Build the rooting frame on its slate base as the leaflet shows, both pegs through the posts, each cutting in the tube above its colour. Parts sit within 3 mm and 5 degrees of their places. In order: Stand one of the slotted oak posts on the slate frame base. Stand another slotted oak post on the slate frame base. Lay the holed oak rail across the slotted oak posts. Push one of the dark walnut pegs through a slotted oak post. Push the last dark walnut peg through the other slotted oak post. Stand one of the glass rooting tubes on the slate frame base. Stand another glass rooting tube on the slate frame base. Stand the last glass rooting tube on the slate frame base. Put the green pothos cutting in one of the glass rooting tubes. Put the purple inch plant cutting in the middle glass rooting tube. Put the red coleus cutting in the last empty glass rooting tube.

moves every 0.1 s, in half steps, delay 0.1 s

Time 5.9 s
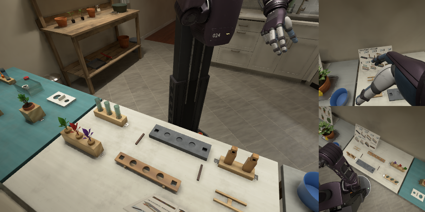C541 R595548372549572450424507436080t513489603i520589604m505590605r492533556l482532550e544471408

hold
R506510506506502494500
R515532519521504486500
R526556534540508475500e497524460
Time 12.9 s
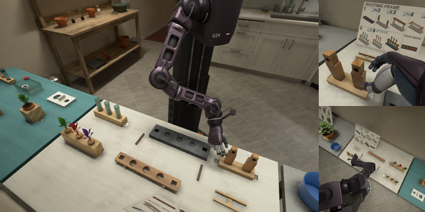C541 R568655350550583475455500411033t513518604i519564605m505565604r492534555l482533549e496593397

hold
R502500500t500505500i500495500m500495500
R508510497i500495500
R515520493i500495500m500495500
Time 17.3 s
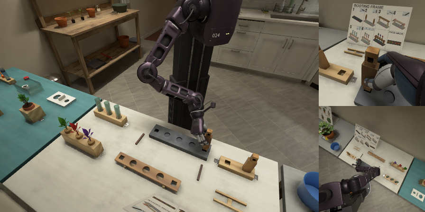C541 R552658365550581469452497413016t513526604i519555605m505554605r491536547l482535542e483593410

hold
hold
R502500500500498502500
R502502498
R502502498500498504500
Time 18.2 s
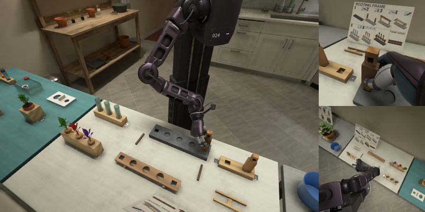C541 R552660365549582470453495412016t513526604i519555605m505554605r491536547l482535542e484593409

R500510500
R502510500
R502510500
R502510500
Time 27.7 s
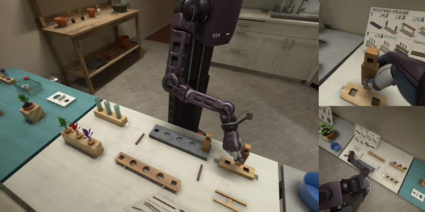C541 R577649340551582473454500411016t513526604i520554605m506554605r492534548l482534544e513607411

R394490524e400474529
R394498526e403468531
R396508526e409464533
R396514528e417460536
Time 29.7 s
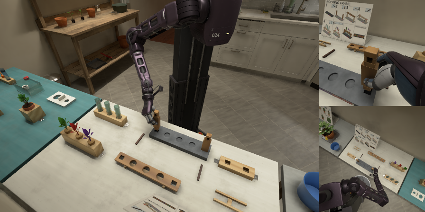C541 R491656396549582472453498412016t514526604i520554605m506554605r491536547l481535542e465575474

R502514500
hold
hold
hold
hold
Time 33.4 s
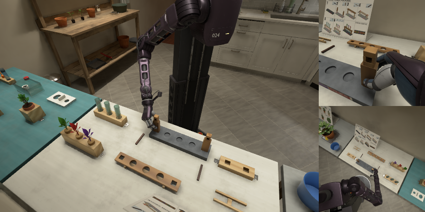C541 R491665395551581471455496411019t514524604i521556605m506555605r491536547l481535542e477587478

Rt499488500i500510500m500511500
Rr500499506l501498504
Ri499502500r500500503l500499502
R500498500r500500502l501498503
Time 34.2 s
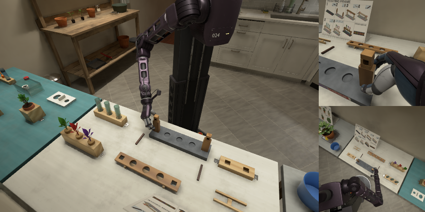C541 R488661396551581471454496411049t513509604i520571605m506571605r491534554l482532549e473581479

R452516466507500511500l500501501
R459548437509500515500r500499501
R472538412511500515500
R486510397509500513500
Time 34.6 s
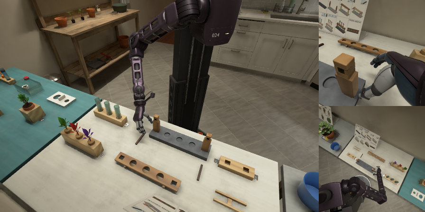C541 R479665390545586475455498411069t513498604i520580605m506581605r491534555l482533550e467582468

R492488391509500511500
R498478392507500511500
R500474392507500511500
R502476394505500508500
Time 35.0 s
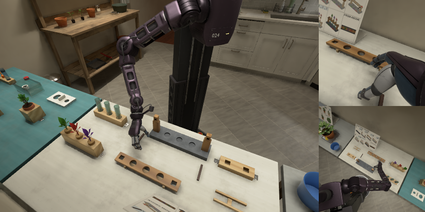C541 R476665367538590480455499411070t513498604i520580605m506581605r491534555l482533550e459576439

R501488402506500506500
R502500414504500504500
R503504436
R505506460500500502500
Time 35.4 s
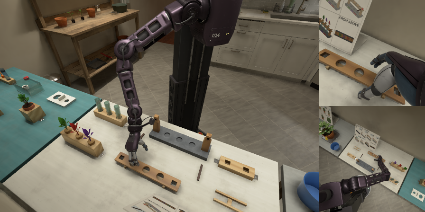C541 R476663345534593484455501411070t513498604i520580605m506581605r491534555l482533550e462573418

R505502482
R504500496
hold
hold
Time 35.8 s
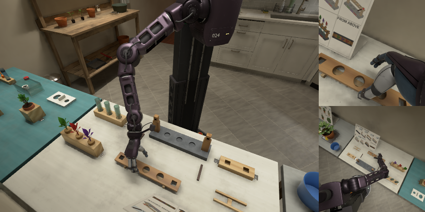C541 R476663340533593484455500411070t513498604i520580605m506581605r491534555l482533550e464575414

R502498500
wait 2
R502500502e501510508
Re503518516
R502500502e505520520
Re507522521
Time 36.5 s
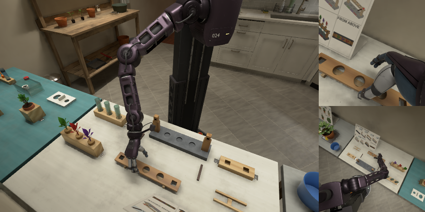C541 R476664340533593484455500411070t513498604i520580605m506581605r491534555l482533550e465576415

Re507524521
Re509524521
Re512526523
Re516530523
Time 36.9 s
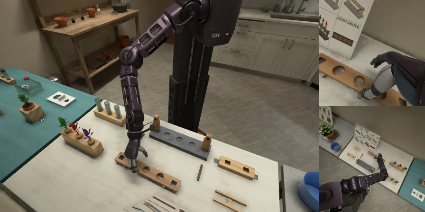C541 R476663340533593484455500411070t513498604i520580605m506581605r491534555l482533550e466581420

Re520536526
Re524540526
Re532544526
Re542548523
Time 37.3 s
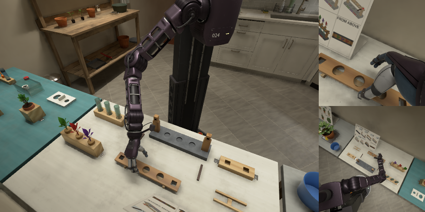C541 R476663340533593484455500411070t513498604i520580605m506581605r491534555l482533550e470588426

Re551550520
Re559552514
Re566550505
Re554536498
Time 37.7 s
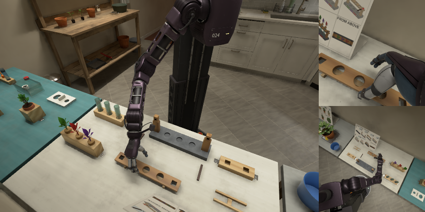C541 R476663340534593484455501411070t513498604i520580605m506581605r491534555l482533550e481599430

hold
hold
hold
hold
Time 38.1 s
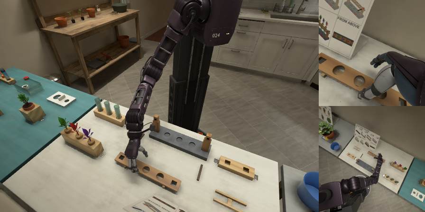C541 R476664340533593484455500411070t513498604i520580605m506581605r491534555l482533550e488604431

R508510499t500506500i500494500m500494500
R512522497
R514528495t500502500i500499500m500499500
R514532495t500506500i500497500m500497500r500500499l500500499
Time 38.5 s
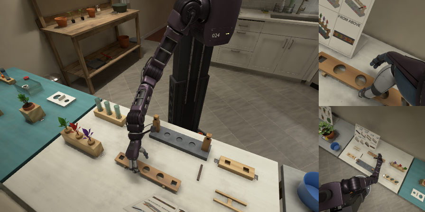C541 R477666340533593484455500411061t513502604i520576605m506576605r491534555l482533550e489604429

R512528495t500501500i500499500m500499500r500501500l501500500
R510522497t500504500i500496500m500495500r500500501
R508518497t500505500m500497500r501500500
R508514499t500502500r501500500
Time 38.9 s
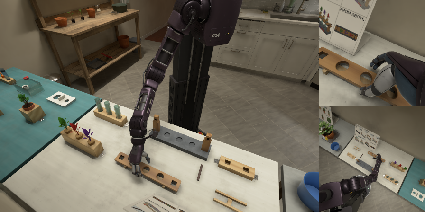C541 R480672338533593484455500411056t513505604i520574605m506574605r491534555l482533550e491605426

R506508498t500504500i500497500m500498500r500500499
Rt500499500i500499500m500499500r499500500
hold
hold
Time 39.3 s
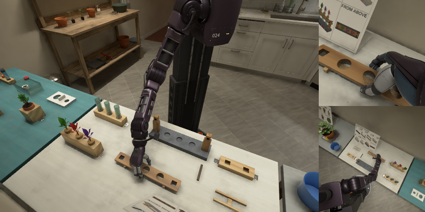C541 R481675338533593484455500411051t513507604i520571605m506571605r491534555l483533550e492605424

hold
hold
R500498502
hold
R502498502
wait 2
Rt500505500i500495500m500495500
hold
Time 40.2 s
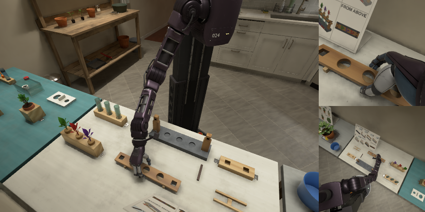C541 R480674338533593484455500411051t513507604i520571605m506571605r491534555l483533550e492605425

Rt500505500i500495500m500495500
Rt500501500i500499500m500499500
Rt500506500i500498500m500498500r500500499l500500499
Rt500511499i500496500m500496499r500500497l500500498
R502496500t500513499i500495500m499495499
R502488500t501513498i500493499m499494498l501500498
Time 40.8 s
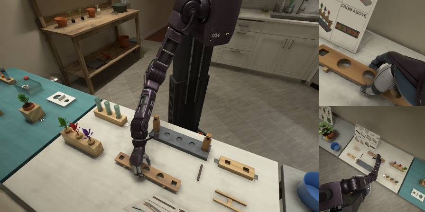C541 R480674338533593484455500411044t513510605i520568605m506568605r491534554l482533549e492605424

R502478500m500493499r500500498l501500498
R502472502i499493499r500500498
R502468502r500500498l500500498
R502470502
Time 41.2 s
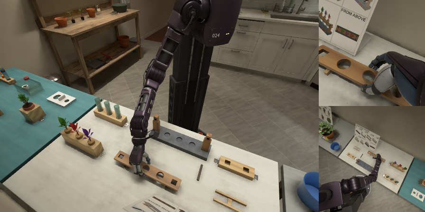C541 R480671338533593483455500411043t513511604i520567605m506567605r492534551l483533547e491605427

R502472500r500500498l500500498
R502484500
hold
Rr500501499l500501499
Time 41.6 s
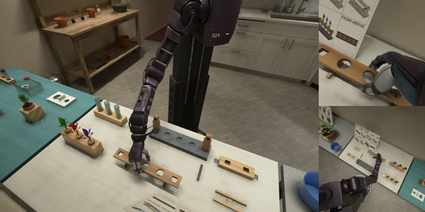C541 R480666338533593484455500411043t513511604i520567605m506567605r492533549l482533545e490605429

hold
R504496502
R511486509
R521472518r500501499l500501499
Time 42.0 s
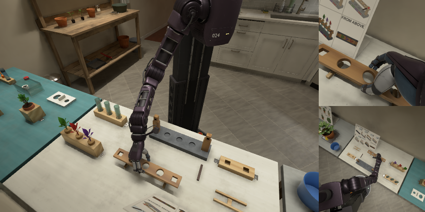C541 R480665338533593484455500411043t513511604i520567605m506567605r492534548l482534544e490605429

R536454531
R549438540
R561432547500500502500
R571432549r500501499
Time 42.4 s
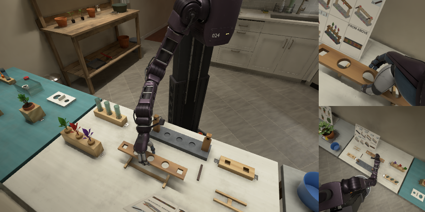C541 R487656344533593483455500411043t513511604i520567605m506567605r492535548l482535543e492607439

R574444560
R575458570500500502500
R573468578e523498574
R572472583502500500500e494482576
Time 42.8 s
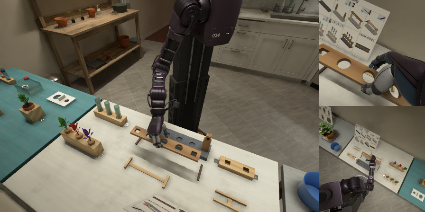C541 R502644357531594483454499411043t513511604i520567605m506567605r492536547l482535543e500610453

R570476581e479472571
R565480573e476470558
R552490556e479476543
R539502539e484484529
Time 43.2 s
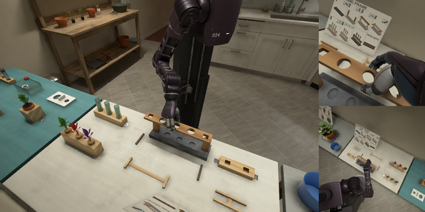C541 R516638374530594483454499411043t513511604i520567605m506567605r492536547l482535543e498605468

R522514522e493492516
R509520509e499496510
R504516502e502498504
R504506500
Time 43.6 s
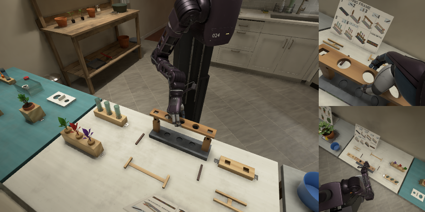C541 R521640380531594483454499411043t513511604i520567605m506567605r492536547l482535543e497603473

hold
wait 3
R502500498
R502500496
hold
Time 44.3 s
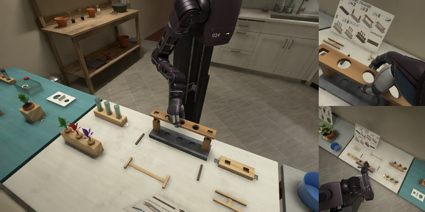C541 R522641380531594484454499411043t513511604i520567605m506567605r492536547l482535543e497603473

hold
hold
R502500500
R502504498498500500500
R500506498
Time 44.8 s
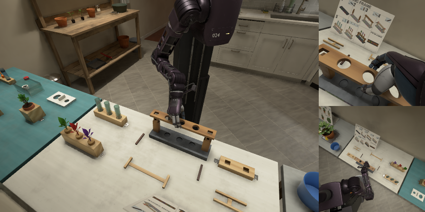C541 R522642380531594483454499411043t513511604i520567605m506567605r492536547l482535543e497603472

R502508500
R502510500
R502510500
R502510498
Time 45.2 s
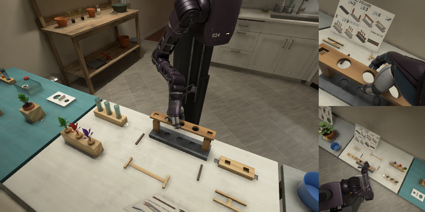C541 R521644380531593483454499411043t513511604i520567605m506567605r492536547l482535543e498603473

R502510498
R502510500
R502510500e488498495
R502510500e486496495
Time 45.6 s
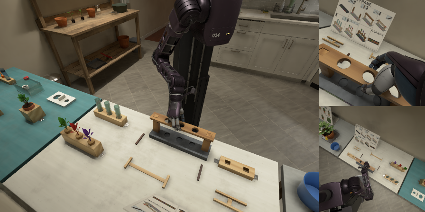C541 R521646380531593483454499411043t513511604i520567605m506567605r492536547l482535543e498604473

R502510500e494498498
R502510500
R502510500
R504510498
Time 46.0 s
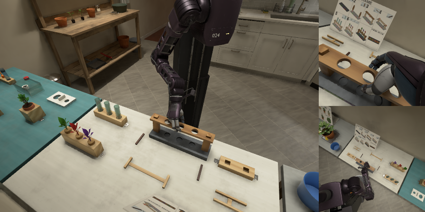C541 R521648380531593483454499411043t513511604i520567605m506567605r492536547l482535543e497603472

R504510498e492500495
R502510500e488498495
R500512500e494498498
hold
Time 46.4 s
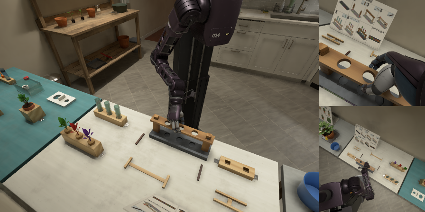C541 R521651380531593483454499411043t513511604i520567605m506567605r492536547l482535543e496603472

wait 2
R502502498t501507500i500497500m500497499
Rt500499500i500499500m500499500
Rt500498500i500502500m500502500
R502502500500500498500t500496500i500504500m500504500
